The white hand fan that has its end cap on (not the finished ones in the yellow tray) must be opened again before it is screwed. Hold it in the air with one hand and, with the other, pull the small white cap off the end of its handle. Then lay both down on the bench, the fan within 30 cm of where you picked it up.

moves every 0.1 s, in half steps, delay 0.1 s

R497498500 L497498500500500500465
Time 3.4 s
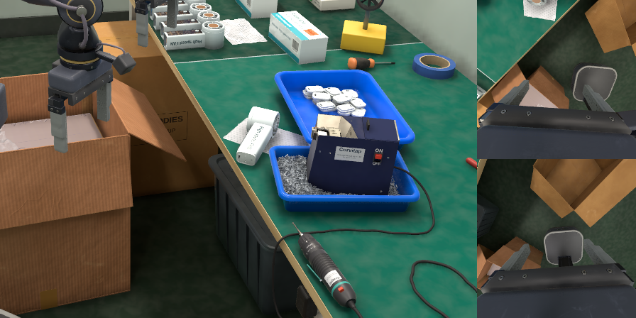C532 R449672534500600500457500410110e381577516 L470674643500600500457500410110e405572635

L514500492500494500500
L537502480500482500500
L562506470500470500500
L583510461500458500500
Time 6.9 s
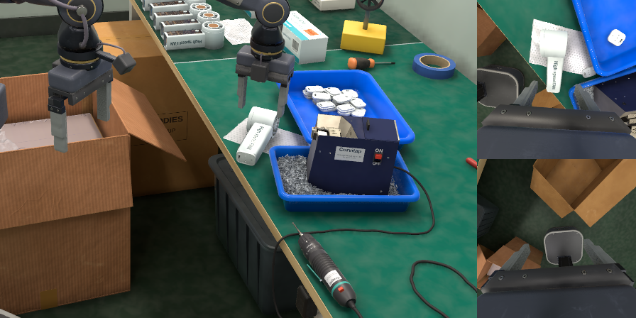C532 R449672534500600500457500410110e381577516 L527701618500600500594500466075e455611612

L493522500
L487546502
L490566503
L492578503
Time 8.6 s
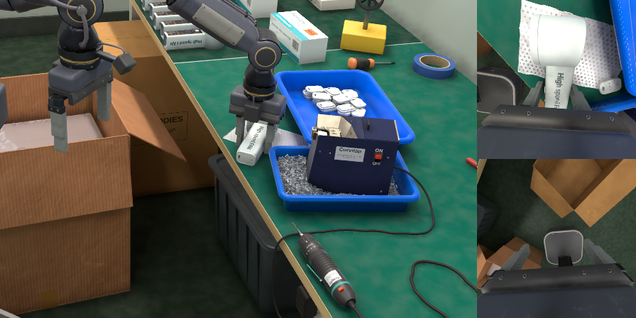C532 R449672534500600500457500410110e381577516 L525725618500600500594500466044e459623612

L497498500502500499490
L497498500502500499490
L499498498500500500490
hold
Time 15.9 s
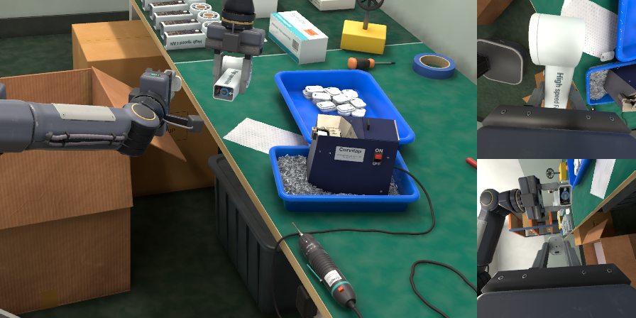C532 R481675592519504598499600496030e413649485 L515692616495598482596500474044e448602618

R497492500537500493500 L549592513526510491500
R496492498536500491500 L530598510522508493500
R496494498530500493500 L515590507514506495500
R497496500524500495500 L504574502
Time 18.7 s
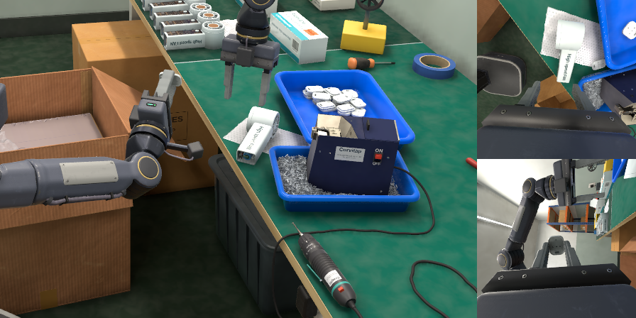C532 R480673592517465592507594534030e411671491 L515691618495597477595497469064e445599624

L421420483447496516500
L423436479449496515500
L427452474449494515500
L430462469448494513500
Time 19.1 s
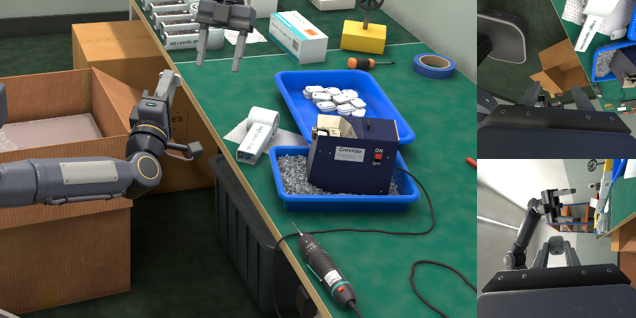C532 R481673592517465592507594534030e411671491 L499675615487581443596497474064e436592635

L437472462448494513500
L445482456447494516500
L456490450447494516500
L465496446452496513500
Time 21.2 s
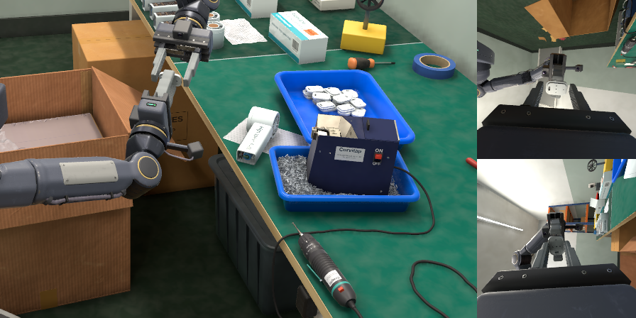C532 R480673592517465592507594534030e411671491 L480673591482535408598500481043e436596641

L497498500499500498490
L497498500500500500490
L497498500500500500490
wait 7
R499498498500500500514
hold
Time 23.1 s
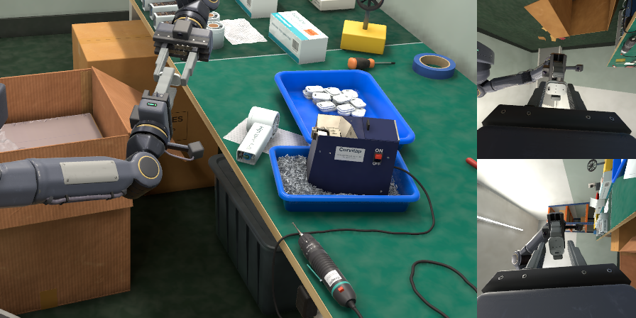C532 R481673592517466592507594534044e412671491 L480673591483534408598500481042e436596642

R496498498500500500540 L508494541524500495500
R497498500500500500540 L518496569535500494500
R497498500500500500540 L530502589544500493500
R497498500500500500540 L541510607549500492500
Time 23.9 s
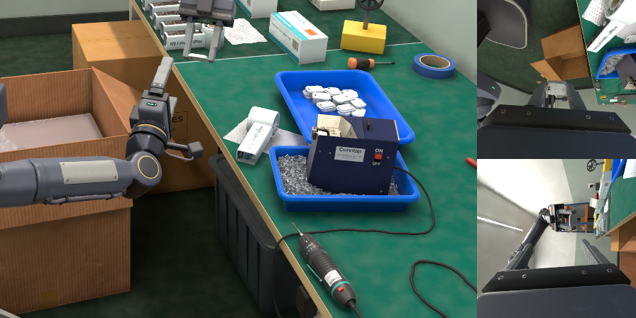C532 R481673592517466592506594534110e411671491 L495679630489582443598500481042e436594639

L544552597550500491500
L539562588550500491500
L534568577549500489500
L528576569549500489500
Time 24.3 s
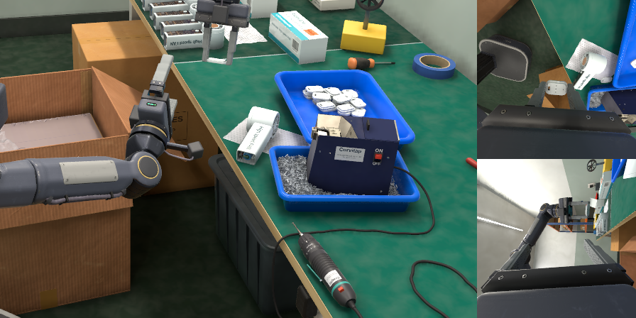C532 R481673592518466592506594534110e411671491 L504692649495597476598500481042e442599636

L524582557547500490500
L517594540532500494500
L512602526515500497500
L505592514506500498500
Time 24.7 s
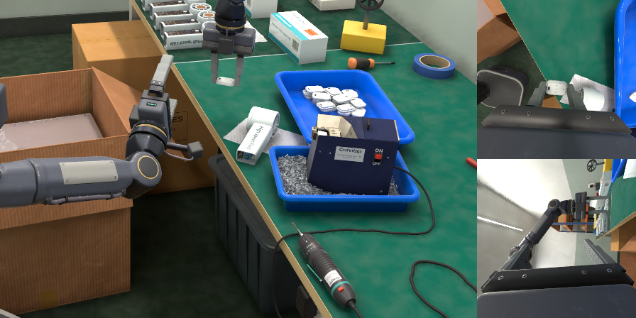C532 R481673592518466592506594534110e411671491 L509712659500600499598500481042e449609632

L499578506
L497556500
L497540500
L497522500
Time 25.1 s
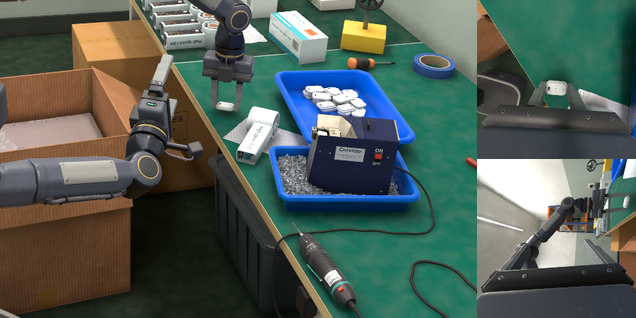C532 R481673592517466592506594534110e411671490 L509725660500600500598500481042e453618633

L499512498
hold
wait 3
L496500498500500500518
hold
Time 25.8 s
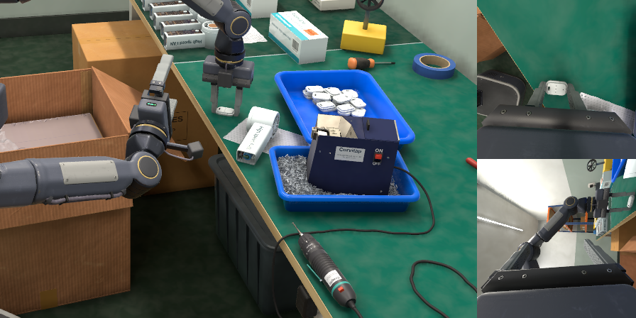C532 R481673592517466592506594534110e411671491 L509727660500600500598500481042e454619633

hold
hold
hold
L497500500
L499488498500500500510
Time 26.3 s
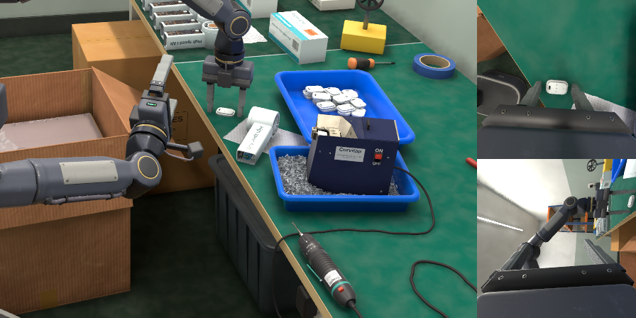C532 R481673592517466592506594534110e411671491 L509727659500600500598500481060e454619633

L499468498
L497440500500500500540
L497418500
L497412500
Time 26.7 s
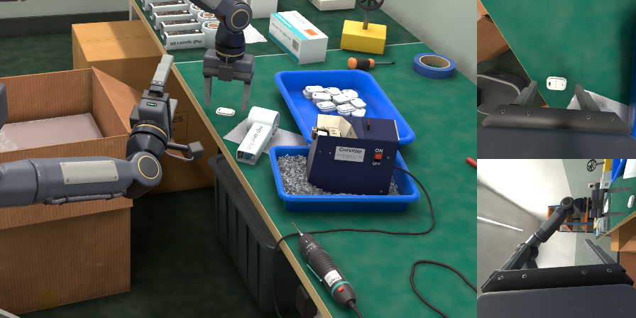C532 R481673592517466592506594534110e411671491 L509718659500600500598500481091e451611632

L497418500
L497428500
L497448500
L497468500
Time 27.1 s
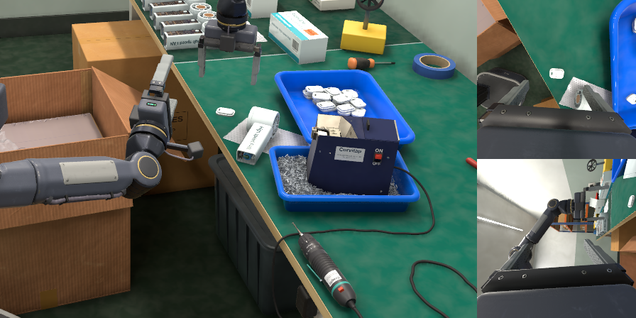C532 R481673592517466592506594534110e411671491 L509702659500600500598500481110e447603631

hold
hold
hold
hold
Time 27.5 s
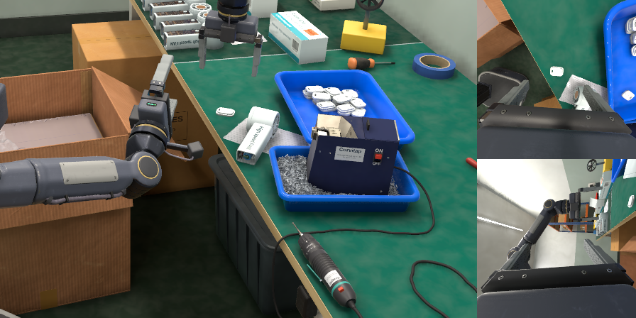C532 R481673592517466592506594534110e411671491 L509700660500600500598500481110e446603631

hold
hold
hold
hold
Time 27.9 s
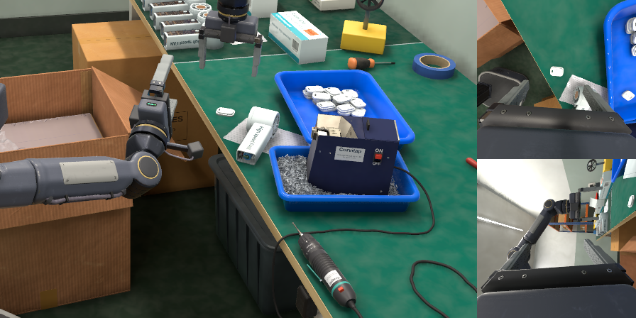C532 R481673592517466592506594534110e411671491 L509700660500600500598500481110e446603631

hold
hold
hold
hold
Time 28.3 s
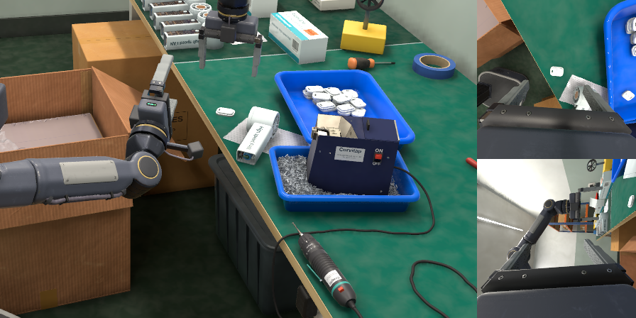C532 R481673592517466592506594534110e411671491 L509700660500600500598500481110e446603631

done
